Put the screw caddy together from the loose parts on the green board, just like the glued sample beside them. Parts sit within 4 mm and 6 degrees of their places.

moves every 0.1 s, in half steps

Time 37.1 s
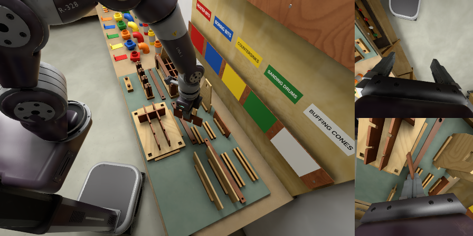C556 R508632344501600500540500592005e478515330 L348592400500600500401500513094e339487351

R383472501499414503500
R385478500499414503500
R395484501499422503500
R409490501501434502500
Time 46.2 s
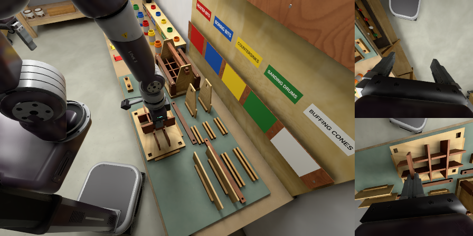C556 R483631332499600500463500593005e461508323 L348592400500600500401500513094e339487351

R491520496
R497510499
R497504499
hold
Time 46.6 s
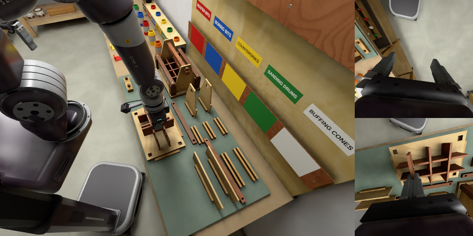C556 R482633332499600500462499592005e462510323 L348592400500600500401500513094e339487351

hold
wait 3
R499504498
R499510498
R499512498
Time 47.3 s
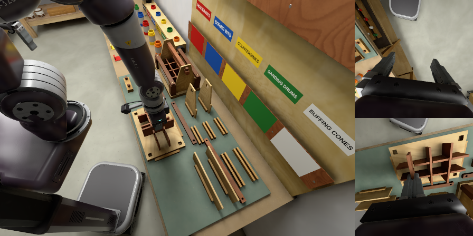C556 R482634332499600500462499592005e463511324 L348592400500600500401500513094e339487351

R500510500
R500510500
R499512498
R499526498
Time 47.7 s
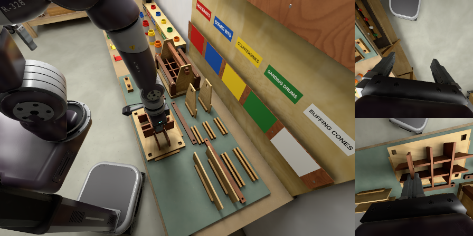C556 R482637332499600500462499592005e465513324 L348592400500600500401500513094e339487351

R499542498
R497550499
R499548498
R499532498
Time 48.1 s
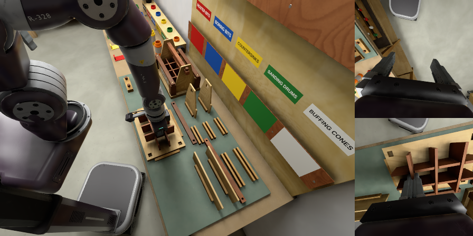C556 R482647332499600500462499592005e470522327 L348592400500600500401500513094e339487351

R497516499e504518502
R497506499499500498500e501508502
Re498504501
R499500498
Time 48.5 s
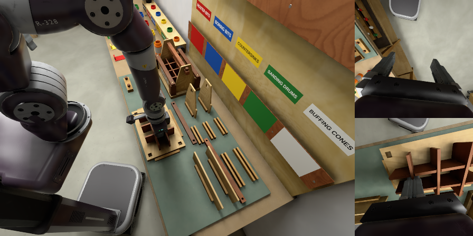C556 R482650332499600500462500592005e471524327 L348592400500600500401500513094e339487351

hold
hold
R499500498500500500513
hold
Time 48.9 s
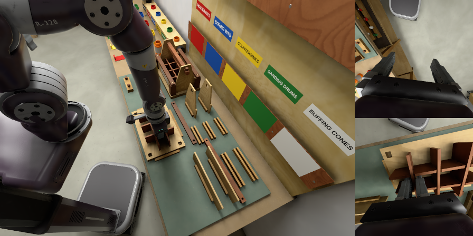C556 R482650332499600500462500592018e471524327 L348592400500600500401500513094e339487351

hold
hold
R499494498
R499474498
R497452502500498500500
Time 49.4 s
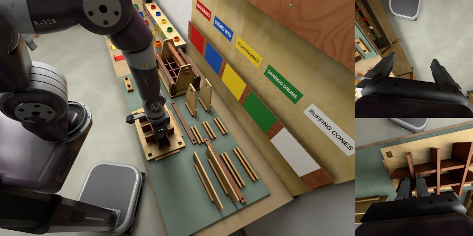C556 R482648332499600500462500592018e470522327 L348592400500600500401500513094e339487351

R494444513500490500500
R489448528500480500506
R485466552500464500500
R479484574500448500507
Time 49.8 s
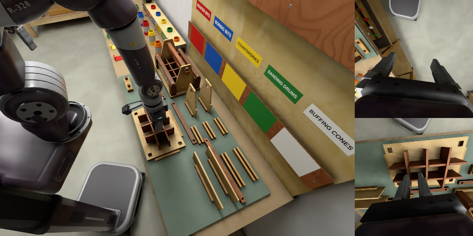C556 R481638338500600499449500586024e463514328 L348592400500600500401500513094e339487351

R473492594501432502500
R470494608501424502506
R467494614501420502500
R465492615501418502506
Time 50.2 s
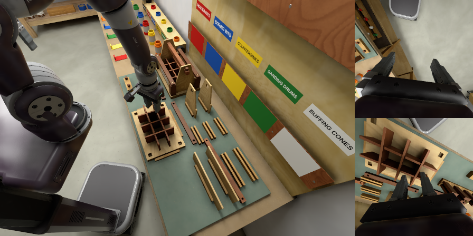C556 R475636359500600499412501548035e457514341 L348592400500600500401500513094e339487351

R466492612503420501500
R467492611503420501504
R470492605501424502500
R471494595501432502503
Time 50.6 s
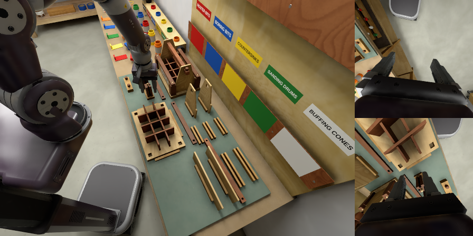C556 R469635383500600498400500492045e452517353 L348592400500600500401500513094e339487351

R478504575503446501500
R483512553503462501500
R489514528501478502500
R496512509
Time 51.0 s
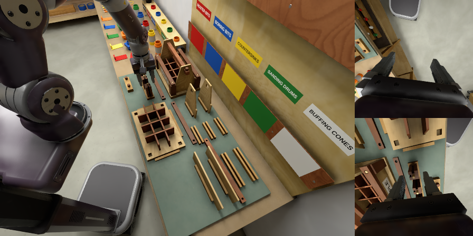C556 R465637395500600498407499463048e450522360 L348592400500600500401500513094e339487351

R498508501
R499502498
hold
hold
hold
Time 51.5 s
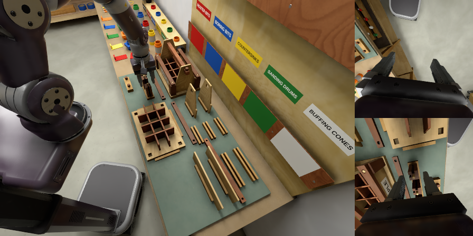C556 R465638395500600499407499462048e450523360 L348592400500600500401500513094e339487351

R499510498
R499524498502500499500
R499534498
R500536500
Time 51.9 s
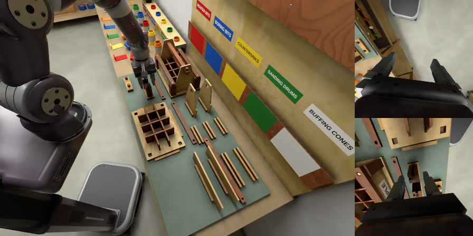C556 R465643395500600499407500462048e451526362 L348592400500600500401500513094e339487351

R499528498
R499514498500500500468
hold
hold
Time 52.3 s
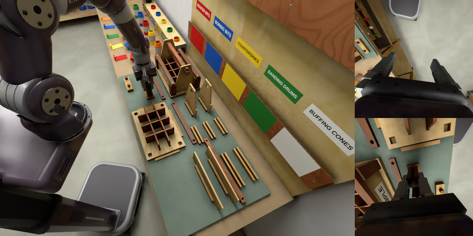C556 R465647395500600499407500462027e451529364 L348592400500600500401500513094e339487351

hold
R499496498
R499476498
R498454497
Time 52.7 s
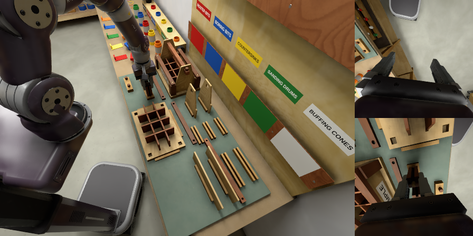C556 R465644395500600499407500462027e451528363 L348592400500600500401500513094e339487351

R502438492500508500500
R507434481500520500500
R518444468500538500500
R526456454500558500500
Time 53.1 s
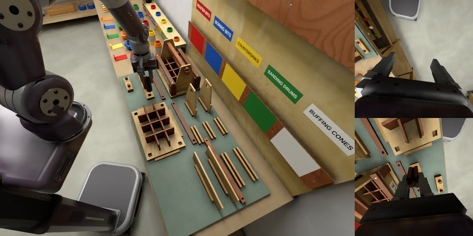C556 R468632390500600500402500482027e450518356 L348592400500600500401500513094e339487351

R531462443500572500500
R534462437498578501500
R535466434498582501500e506474449 Le500498500
R535470434500584500500
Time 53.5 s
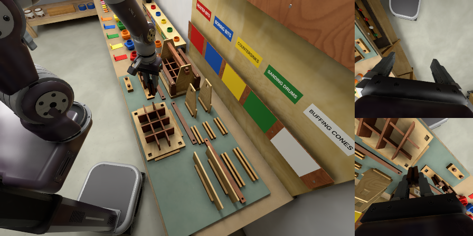C556 R475624378500600500408499540027e452511346 L348592400500600500401500513094e339487351

R535482434500584500500
R535492434498582501500
R535498434497582499500
R536500436497582499500
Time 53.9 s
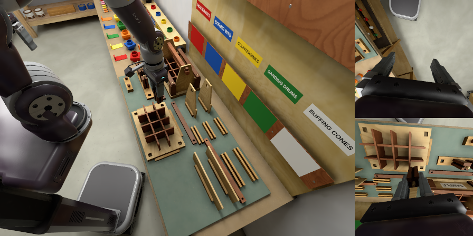C556 R482623364499600500447500585027e455508338 L348592400500600500401500513094e339487351

R537500433499584498500
R537498433499584498500
R535498434499582498500
R535498434500584500500
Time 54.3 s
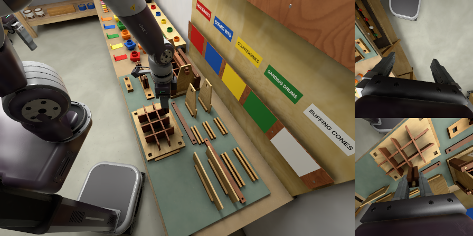C556 R490623351500600500506500600027e458507331 L348592400500600500401500513094e339487351

R535498434500584500500
R535500434497582499500
R532500438497576499500
R529500445499568498500
